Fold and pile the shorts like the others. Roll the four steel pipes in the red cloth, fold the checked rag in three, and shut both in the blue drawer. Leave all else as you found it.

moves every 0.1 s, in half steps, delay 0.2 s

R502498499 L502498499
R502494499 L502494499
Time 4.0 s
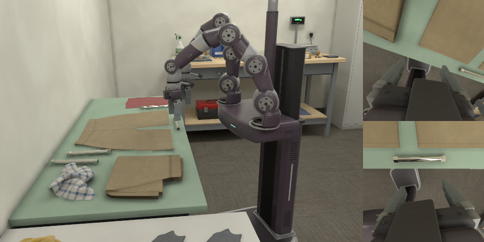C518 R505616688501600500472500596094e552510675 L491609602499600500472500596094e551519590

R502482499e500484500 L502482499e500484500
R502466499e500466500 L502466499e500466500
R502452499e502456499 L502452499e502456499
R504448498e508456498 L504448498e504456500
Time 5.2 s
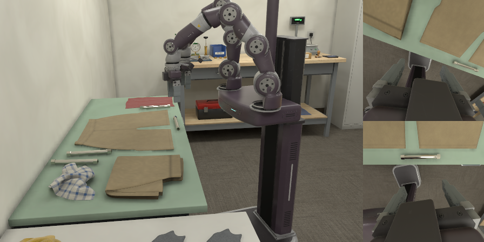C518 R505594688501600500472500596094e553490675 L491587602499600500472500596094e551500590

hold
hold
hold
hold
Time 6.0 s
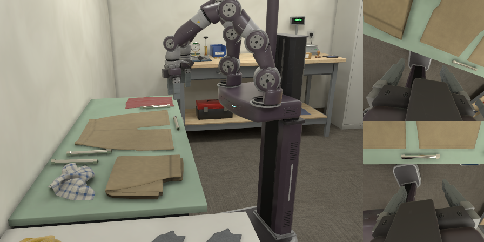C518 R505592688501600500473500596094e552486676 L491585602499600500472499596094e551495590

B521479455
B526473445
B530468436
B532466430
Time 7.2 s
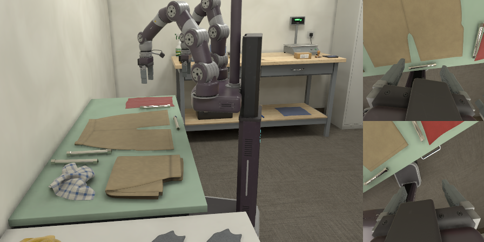C518 R509593759501600499526501596094e542486722 L452585693500600500526500597094e498495648

B515484467
B509490480
hold
hold
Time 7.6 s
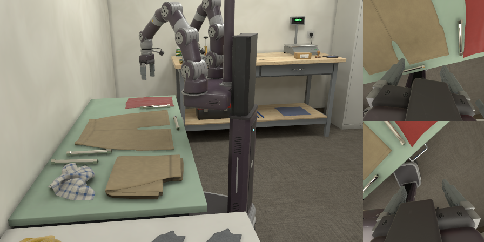C518 R515593774501600499538501592094e544486734 L451585716500600500538500593094e491495667

R501498493500500500496 L499498494500500500496 B500500500
R498500496 L495502498
R493506499500498500494 L488506502501498502497
R485510492500496500500 L475510500502496504500
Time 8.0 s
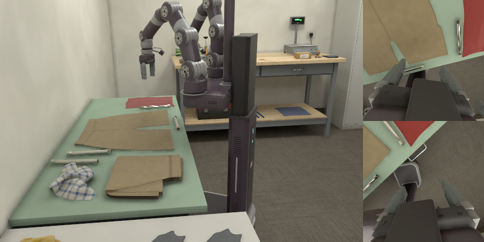C518 R516592774501600499539501592090e545486735 L451585716500600500538500592090e490495669

R480512483500494500496 L465514493501496506496
R475514477501492502500 L454520490502494508500
R470520473501490502497 L443526491503492510496
R463524472500488500500 L433530492502490512500
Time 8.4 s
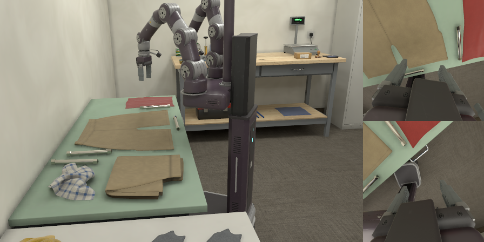C518 R512595773501600499535501593083e543486737 L445588716497600501536500593083e487497671

R459528469500488500496 L426534492503490514497
R456532467501486502500 L420536490503490514500
R452534464499486503496 L415540488503490514496
R452534464499486503500 L411542490504488516500
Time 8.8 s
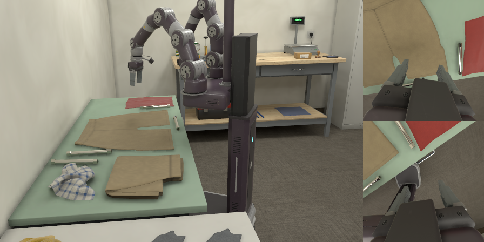C518 R504601767501600500527500596076e537488739 L430595715488599502529501596076e480502673

R451536462501484502497 L409544489504488516496
R451538462501484502500 L408544487502488517500
R451540462499484503496 L408546487503488519497
R451540462499484503500 L409548489505488518500
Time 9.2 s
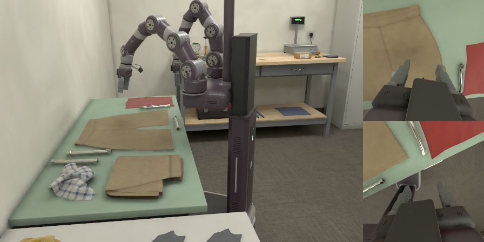C518 R493609760501600500516499599069e526492741 L410605713479598503520502598068e470511675

R452540464499486503496 L411546490504488516496
R456542467498486501500 L413546489503488514500
R459542469498486501497 L417546489503490514496
R463540472501488502500 L426546492503492514500
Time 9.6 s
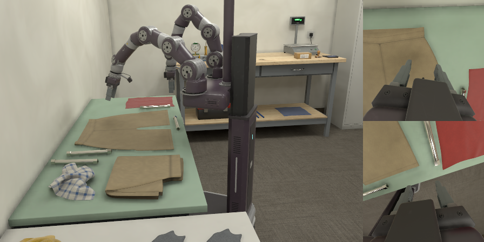C518 R483618752501600500505500600061e514498741 L390615711468595502511501599061e459523677

R466540475501490502496 L430544491503492514497
R473538478499492503500 L440540493502492512500
R477536483499494503496 L449540493500494509496
R485532488501494502500 L460536496501496506500
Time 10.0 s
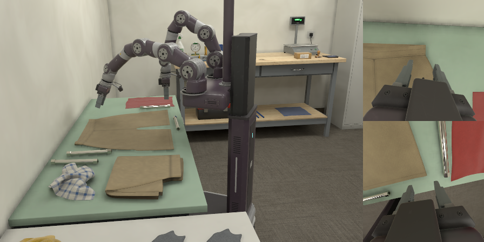C518 R475627747501600501497499600054e503505739 L374625709460592502505500600054e451538678

R492532493 L471534497503498505500
R498532496 L479532499
R501532497498500501500 L487532500
R502532499 L490532498
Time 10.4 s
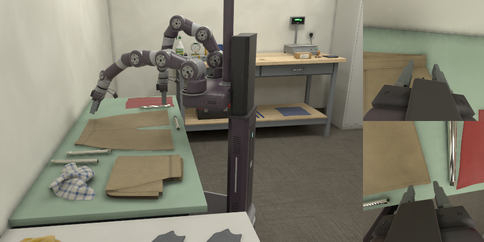C518 R471635745500600501494499600050e497512739 L366634709457590501502500600050e446552677

R503532501 L492532497
R503526501 L495524498
R502516499 L497516499
R502506499
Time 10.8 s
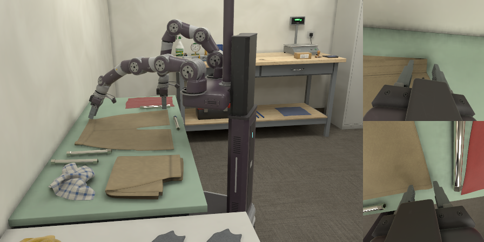C518 R471642745500600500493500600050e493518740 L363641709457590501502500600050e445562677

L504500498
hold
hold
hold
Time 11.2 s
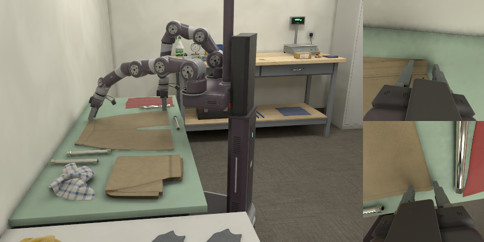C518 R471644745500600500494500600050e491520740 L362642709456590501502499600050e445566677

hold
L504496498
R502496499
L504496498
R502498499
hold
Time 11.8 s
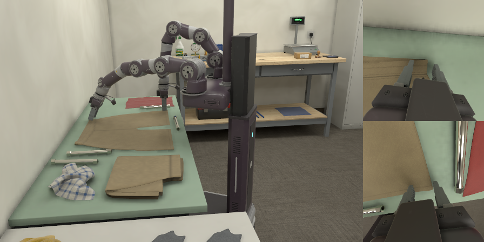C518 R471643745500600500494500600050e492519740 L363642709456590501502499600050e445565677

hold
R500500496500498500500 L503498494500498500500
R499504494500496500500 L502500487500496500500
R498506492500496500500 L502500486
R496506493500496500500 L502502486500498500500
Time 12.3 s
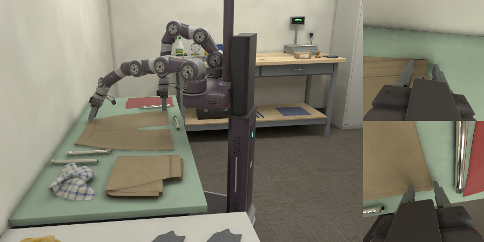C518 R471644745500600500493500600050e491519740 L363642708456590501501499600050e445565677

R497506495 L503502492498498501500
R501508497 L503504496
R502508499 L504504498
R503508501 L504506498
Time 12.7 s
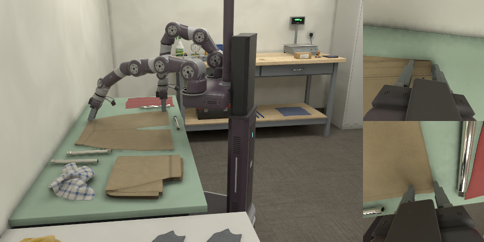C518 R470645743500600500490500600050e490521739 L362643706456590500499500600050e444564676

R502506499 L504506500
R502506499 L504506500
R502504499 L504506498
R503504501
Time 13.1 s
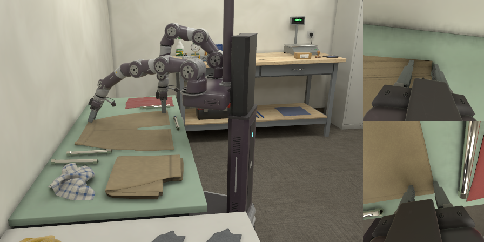C518 R470647743500600500490500600050e489523739 L362644706456590499499500600050e444566676

hold
hold
R503502496500500500493 L503506496502500499493
R503504494500500500490 L503506494502500499490
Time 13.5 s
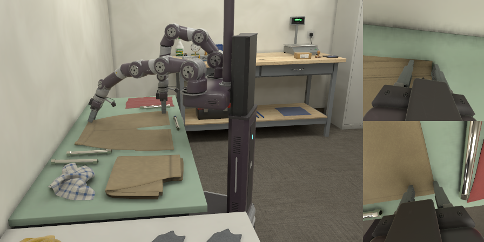C518 R470648743500600500491500600050e489523739 L362645706456590499499500600050e444566676

R503504492503500501494 L504506491502500499490
R503504492502500499490 L504506491502500499490
R503504492 L503506489
R503504494500500500495 L502506490499498498494
